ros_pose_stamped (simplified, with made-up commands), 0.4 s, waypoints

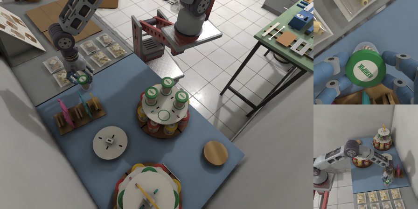R 350 -675 852, 0 -1 -100, 32 95 -1, 43, tips 18 -30 146, 18 29 146, -18 29 146, -18 -29 146. Base. Camera 971 -628 1543, -41 28 -87, 47 88 7
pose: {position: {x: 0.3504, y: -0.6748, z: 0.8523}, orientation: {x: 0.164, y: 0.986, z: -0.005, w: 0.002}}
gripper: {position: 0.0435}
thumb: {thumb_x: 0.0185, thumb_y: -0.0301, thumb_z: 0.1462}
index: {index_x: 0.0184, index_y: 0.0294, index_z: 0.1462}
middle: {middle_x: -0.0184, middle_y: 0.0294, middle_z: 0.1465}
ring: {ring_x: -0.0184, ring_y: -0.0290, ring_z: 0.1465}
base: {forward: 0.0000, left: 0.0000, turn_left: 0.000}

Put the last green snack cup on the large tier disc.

pose: {position: {x: 0.3504, y: -0.6747, z: 0.8701}, orientation: {x: 0.164, y: 0.986, z: -0.004, w: 0.004}}
gripper: {position: 0.0264}
thumb: {thumb_x: 0.0184, thumb_y: -0.0196, thumb_z: 0.1434}
index: {index_x: 0.0184, index_y: 0.0148, index_z: 0.1424}
middle: {middle_x: -0.0184, middle_y: 0.0141, middle_z: 0.1426}
ring: {ring_x: -0.0184, ring_y: -0.0144, ring_z: 0.1426}
base: {forward: -0.0001, left: 0.0001, turn_left: 0.000}
